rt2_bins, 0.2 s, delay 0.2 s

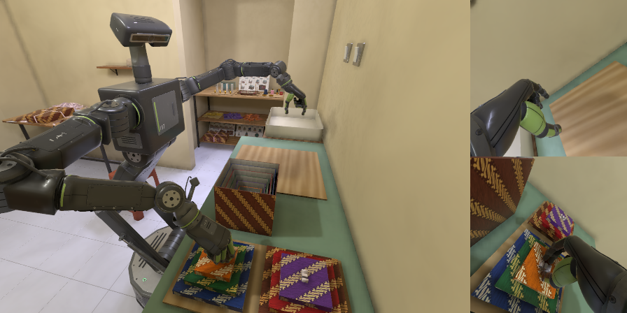R 430 -374 73, -1 1 -100, 100 2 -1, 22, tips 15 28 125, 24 65 125, 6 65 125, -10 40 66, -22 39 59. L 603 350 280, 1 0 -100, -100 -1 -1, 43, tips 15 -7 125, 15 -86 126, 6 -44 75, -10 -40 66, -21 -39 60. Base. Camera 574 -729 581, -22 85 -47, 97 25 0

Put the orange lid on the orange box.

0 128 128 128 128 128 128 207 128 131 128 129 125 128 128 125 128 128 128 128 128 128 128 128 128 128 128 128 128 142 128 128 128 128 128 128 128 128 128 128 128 128 128 128 128 128 128 128
